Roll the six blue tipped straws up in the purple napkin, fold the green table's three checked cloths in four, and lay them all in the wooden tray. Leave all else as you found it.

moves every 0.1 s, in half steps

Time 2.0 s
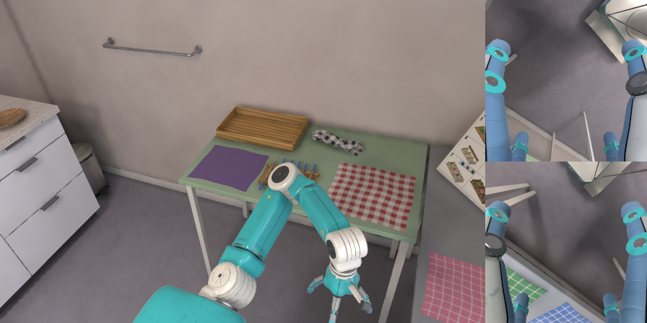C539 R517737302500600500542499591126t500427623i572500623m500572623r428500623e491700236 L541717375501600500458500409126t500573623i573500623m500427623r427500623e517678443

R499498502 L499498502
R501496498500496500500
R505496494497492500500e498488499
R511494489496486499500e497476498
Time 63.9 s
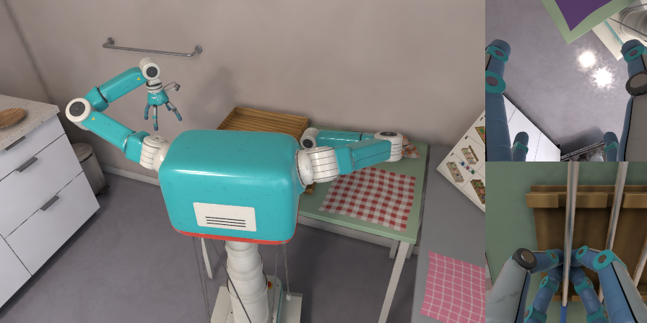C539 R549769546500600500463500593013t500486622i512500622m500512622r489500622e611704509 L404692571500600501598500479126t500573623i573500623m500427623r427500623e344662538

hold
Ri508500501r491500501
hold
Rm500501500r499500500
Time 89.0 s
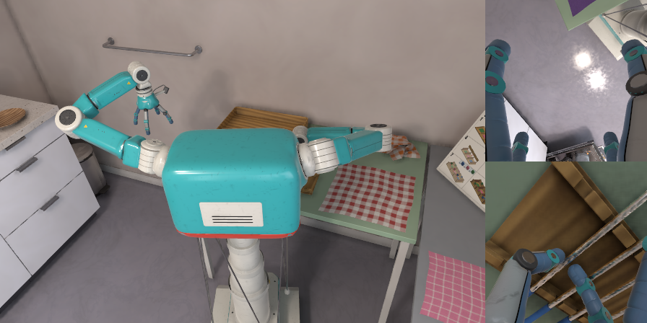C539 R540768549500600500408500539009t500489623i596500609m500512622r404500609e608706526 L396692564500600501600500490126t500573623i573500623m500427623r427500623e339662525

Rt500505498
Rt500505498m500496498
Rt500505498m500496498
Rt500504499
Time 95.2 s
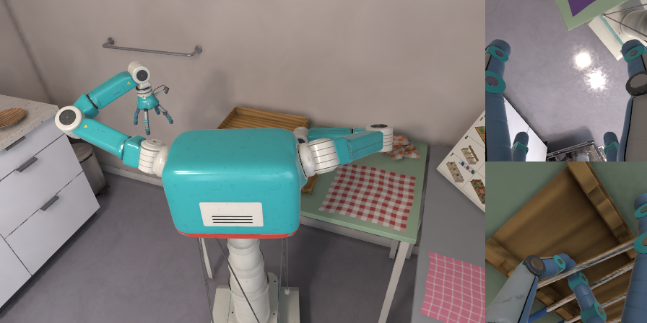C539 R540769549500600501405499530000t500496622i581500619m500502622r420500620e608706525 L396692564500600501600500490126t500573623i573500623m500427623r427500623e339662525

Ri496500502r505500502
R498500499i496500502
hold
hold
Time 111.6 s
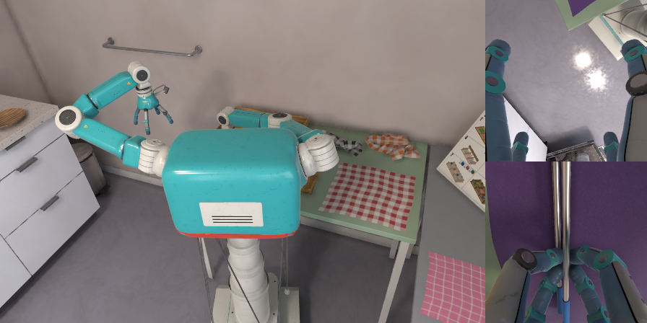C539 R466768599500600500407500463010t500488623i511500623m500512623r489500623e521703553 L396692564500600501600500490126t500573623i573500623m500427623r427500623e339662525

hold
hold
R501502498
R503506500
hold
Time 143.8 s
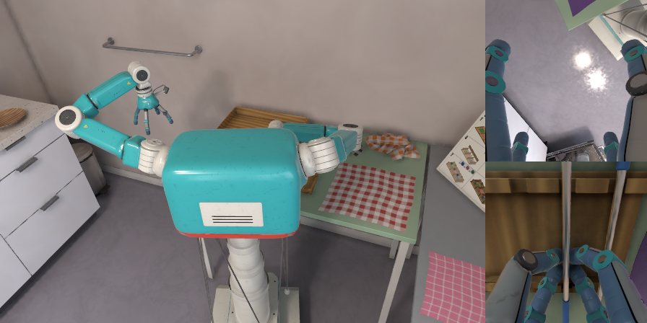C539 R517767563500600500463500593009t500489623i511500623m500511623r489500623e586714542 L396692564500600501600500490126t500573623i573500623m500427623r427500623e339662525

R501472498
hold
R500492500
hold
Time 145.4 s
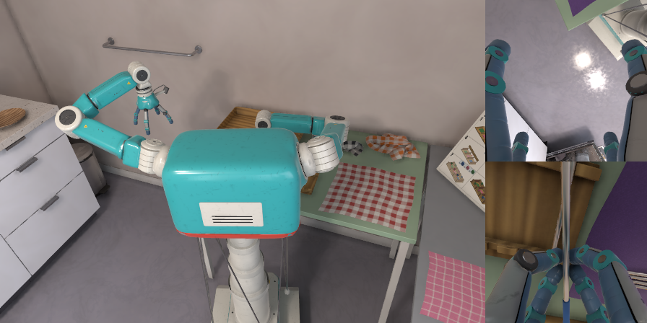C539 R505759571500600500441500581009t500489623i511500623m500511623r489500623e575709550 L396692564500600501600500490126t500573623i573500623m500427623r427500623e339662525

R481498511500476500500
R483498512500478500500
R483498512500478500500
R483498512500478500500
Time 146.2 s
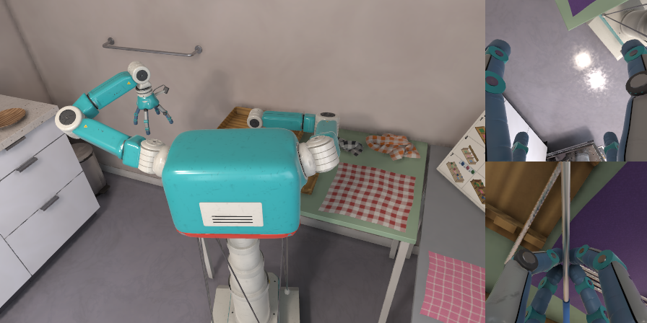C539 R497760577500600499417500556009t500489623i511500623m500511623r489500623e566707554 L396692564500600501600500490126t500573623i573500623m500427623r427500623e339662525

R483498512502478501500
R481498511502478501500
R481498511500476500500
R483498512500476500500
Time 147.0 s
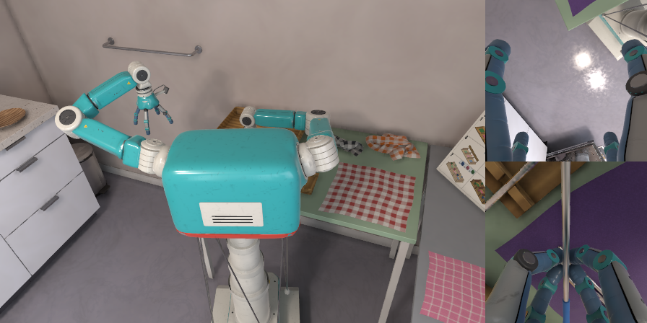C539 R490760583500600500403500523009t500489623i511500623m500511623r489500623e557705556 L396692564500600501600500490126t500573623i573500623m500427623r427500623e339662525

R483498512500478500500
R483498512502478501500
R483498512502476501500
R481498511500476500500
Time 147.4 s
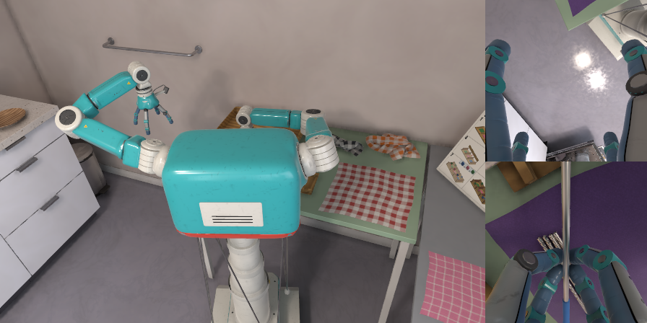C539 R486761586500600500400500505009t500489623i511500623m500511623r489500623e553704557 L396692564500600501600500490126t500573623i573500623m500427623r427500623e339662525

R481498511500478500500
R481498511500478500500
R484498511500478500500
R484498511500478500500
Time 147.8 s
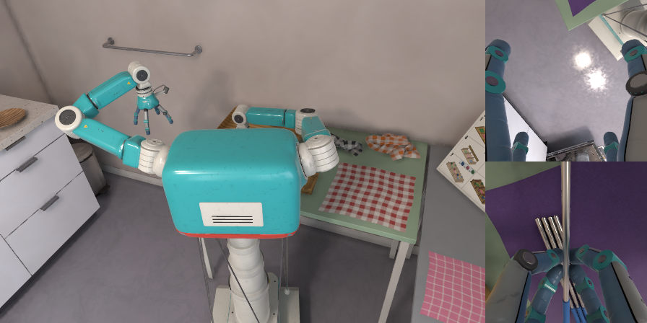C539 R482761589500600499401500488009t500489623i511500623m500511623r489500623e548703557 L396692564500600501600500490126t500573623i573500623m500427623r427500623e339662525

R483498512500476500500
R483498512502476501500
R481498511502478501500
R480498512501480498500
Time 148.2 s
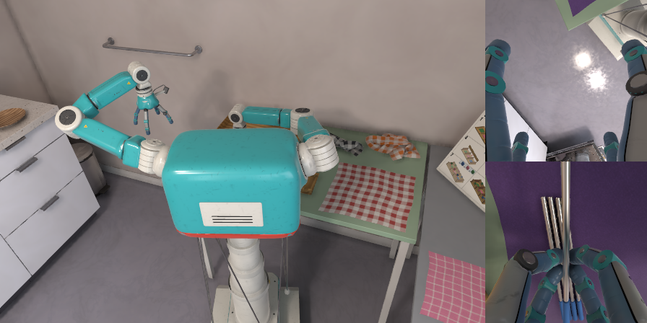C539 R478761592500600500404500471009t500489623i511500623m500511623r489500623e542702558 L396692564500600501600500490126t500573623i573500623m500427623r427500623e339662525

R475500513501480498500
R464506517500486500500
R456514521
R457518517
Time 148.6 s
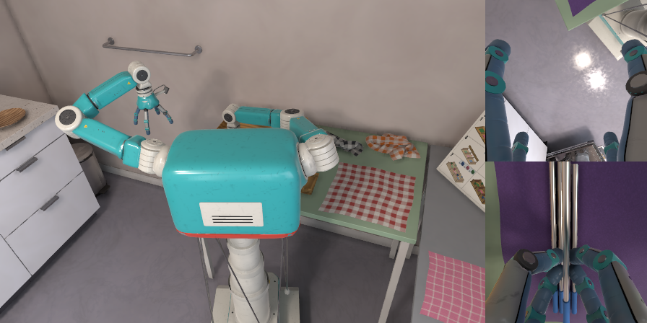C539 R471763596500600499408500461009t500489623i511500623m500511623r489500623e531702556 L396692564500600501600500490126t500573623i573500623m500427623r427500623e339662525

R465520513
R480522510
R493520502
R498512499
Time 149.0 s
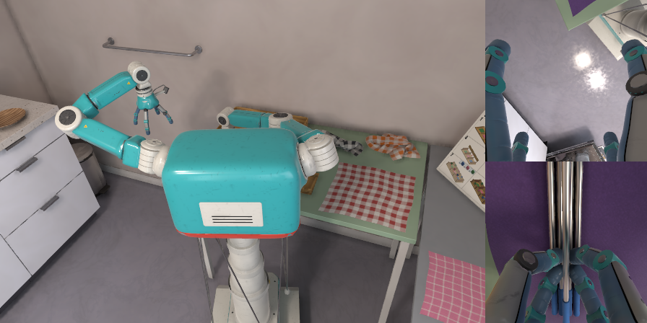C539 R466768598500600499408500461009t500489623i511500623m500511623r489500623e521703553 L396692564500600501600500490126t500573623i573500623m500427623r427500623e339662525

hold
hold
hold
Rt500496500i504500500m500504500r496500500
Rt500493500i508500500m500507500r493500500
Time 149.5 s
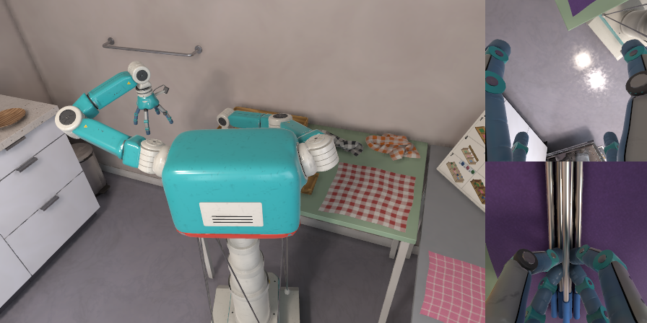C539 R466769598500600500408500461011t500488624i512500623m500512623r488500623e521704553 L396692564500600501600500490126t500573623i573500623m500427623r427500623e339662525

Ri507500500
hold
hold
hold
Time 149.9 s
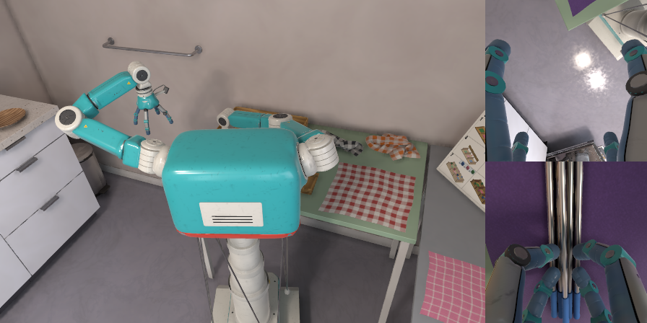C539 R466769598500600500408500461023t500482623i518500623m500518623r482500623e521704553 L396692564500600501600500490126t500573623i573500623m500427623r427500623e339662525

hold
hold
R504482498
R505468496
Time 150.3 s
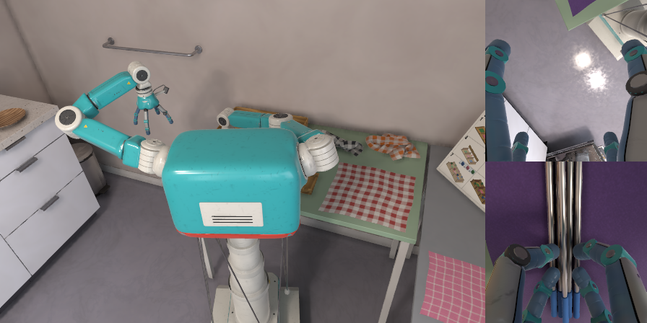C539 R466768598500600500408500461023t500482623i519500623m500518623r482500623e522703553 L396692564500600501600500490126t500573623i573500623m500427623r427500623e339662525

R511464493502506501500e528482516
R515470487500512500500
R520482480500522500500
R521490476500528500500
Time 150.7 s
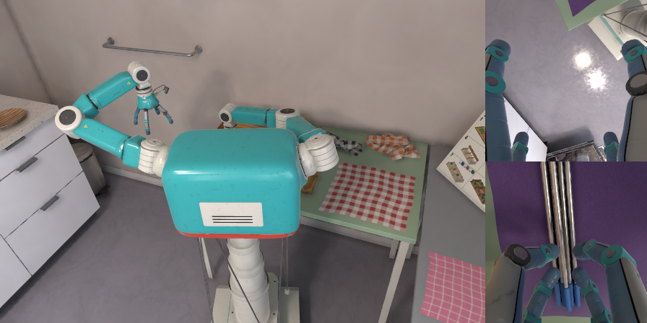C539 R469762595500600500404500470023t500482623i519500623m500518623r482500623e530701556 L396692564500600501600500490126t500573623i573500623m500427623r427500623e339662525

R522494474500530500500
R522496474500532500500
R524496476500532500500
R524496476500530500500
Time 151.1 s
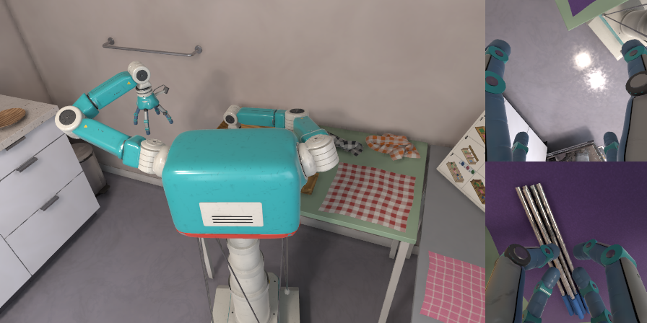C539 R474761590500600501400500494023t500482623i519500623m500518623r482500623e539702557 L396692564500600501600500490126t500573623i573500623m500427623r427500623e339662525

R522494474500530500500
R522496474498530499500
R524496476498530499500
R524494476500530500500e533502500
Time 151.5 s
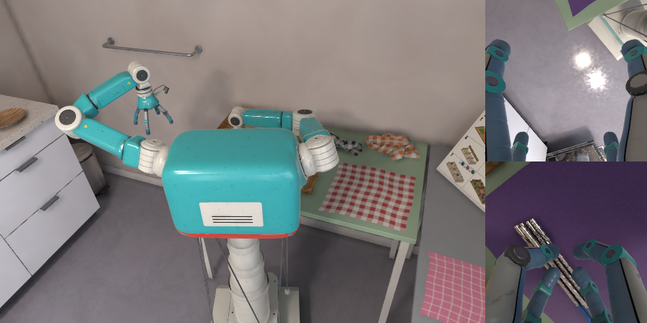C539 R479761585500600500401500517023t500482623i519500623m500518623r482500623e546704557 L396692564500600501600500490126t500573623i573500623m500427623r427500623e339662525

R524494476500532500500e533500500
R522496474500532500500
R522496474500530500500
R523494477500530500500
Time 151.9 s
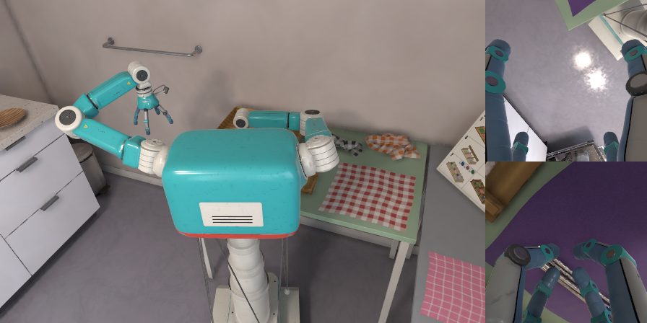C539 R483760580500600500407500537023t500482623i519500623m500518623r482500623e553705557 L396692564500600501600500490126t500573623i573500623m500427623r427500623e339662525

R523496477500530500500
R522494474500530500500
R522494474500530500500
R522496474500532500500
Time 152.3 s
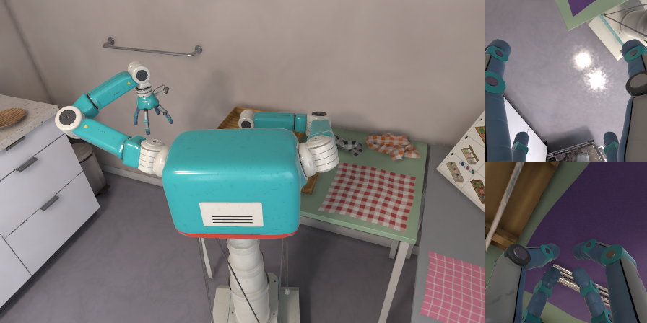C539 R489760574500600500420500560023t500482623i519500623m500518623r482500623e559707555 L396692564500600501600500490126t500573623i573500623m500427623r427500623e339662525

R524496476500532500500
R524496476500530500500
R522494474500530500500
R522494474498530499500
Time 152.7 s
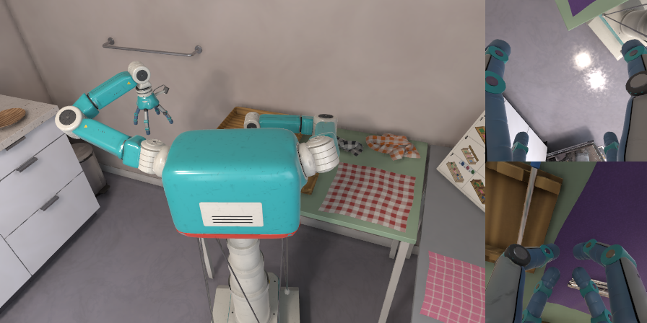C539 R494759569500600501437499577023t500482623i519500623m500518623r482500623e565709553 L396692564500600501600500490126t500573623i573500623m500427623r427500623e339662525

R524496476498530499500
R524496476500530500500
R525498474500528500500
R528506474500524500500
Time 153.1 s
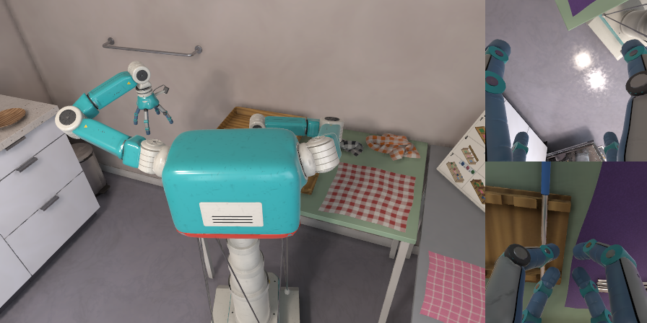C539 R499759563500600500455500590023t500482623i519500623m500518623r482500623e571711551 L396692564500600501600500490126t500573623i573500623m500427623r427500623e339662525

R532524479501516498500
R529540485
R516542489
R504534495
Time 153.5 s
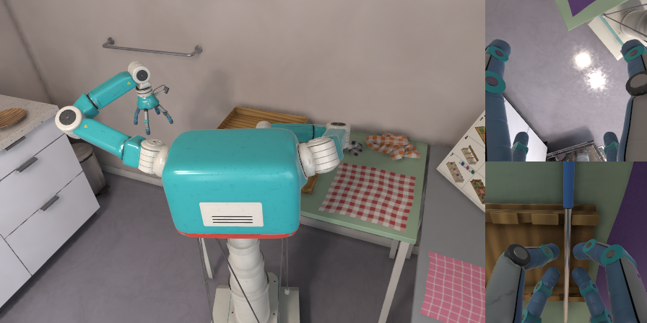C539 R505767560501600500462500593023t500482623i519500623m500518623r482500623e576716547 L396692564500600501600500490126t500573623i573500623m500427623r427500623e339662525

R500518500
hold
hold
hold
R498498496
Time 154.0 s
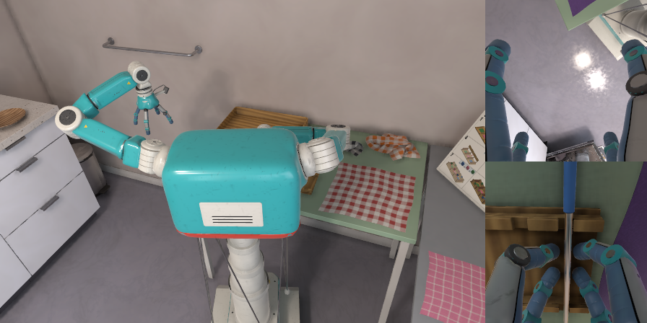C539 R505769560501600500462500592023t500482623i519500623m500518623r482500623e576717546 L396692564500600501600500490126t500573623i573500623m500427623r427500623e339662525

R496498495
R496498495
hold
hold
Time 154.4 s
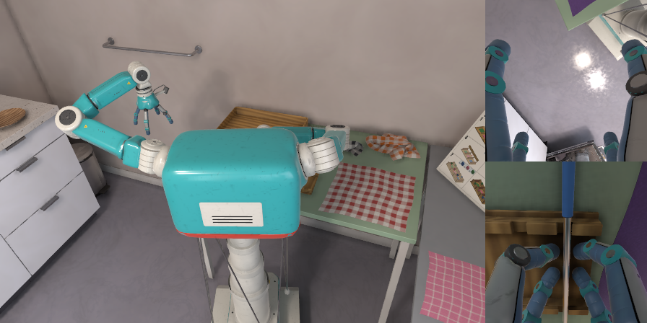C539 R504769559501600500462500592023t500482623i519500623m500518623r482500623e576717546 L396692564500600501600500490126t500573623i573500623m500427623r427500623e339662525

hold
Rt500506500i495500500m500494500r505500500
hold
Rt500506500i495500500m500494500r506500500
Rt500503499i497500499m500496499r504500499
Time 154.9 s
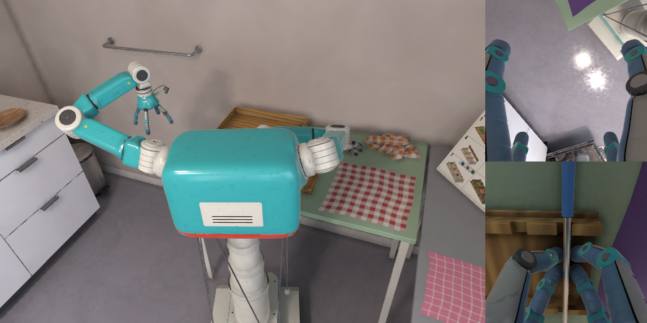C539 R504769559501600500462500592012t500487624i514500623m500513624r486500624e576717546 L396692564500600501600500490126t500573623i573500623m500427623r427500623e339662525

Rt500506497i492500496m500491496r509500496
Rt500500499i498500500m500499500r501500500
Rt500499501
hold
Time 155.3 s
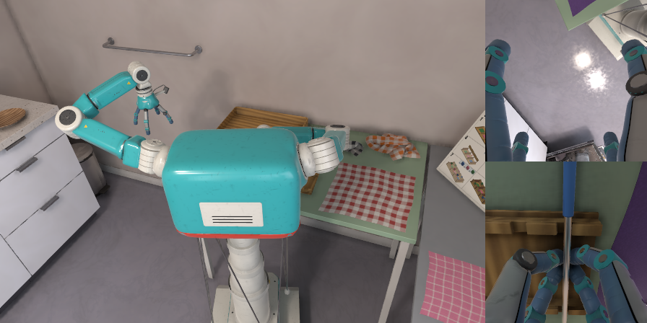C539 R504769559501600500462500592008t500489623i511500623m500510623r489500623e576717546 L396692564500600501600500490126t500573623i573500623m500427623r427500623e339662525

hold
hold
hold
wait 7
R500488500
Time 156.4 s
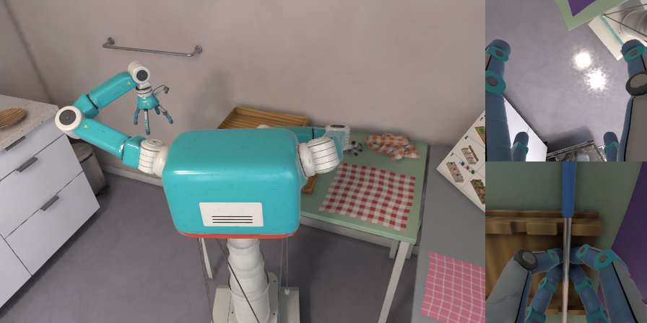C539 R504769559501600500462500592009t500489623i512500623m500511623r489500623e576717546 L396692564500600501600500490126t500573623i573500623m500427623r427500623e339662525

R500476500
R498470499
R500472497
R501482498
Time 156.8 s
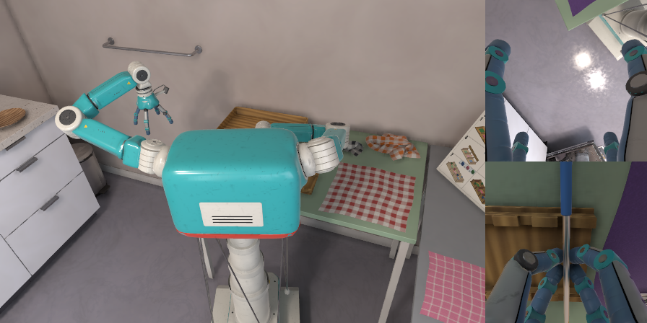C539 R504764559501600500462500592009t500489623i512500623m500511623r489500623e576715548 L396692564500600501600500490126t500573623i573500623m500427623r427500623e339662525

hold
hold
hold
R491492505
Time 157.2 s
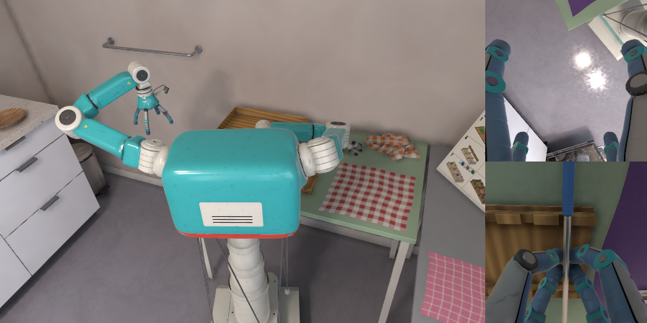C539 R504763559501600500462500592009t500489623i512500623m500511623r489500623e576715548 L396692564500600501600500490126t500573623i573500623m500427623r427500623e339662525

R481486511
R472480516500498500500
R470478520500496500500
R474484520500490500500
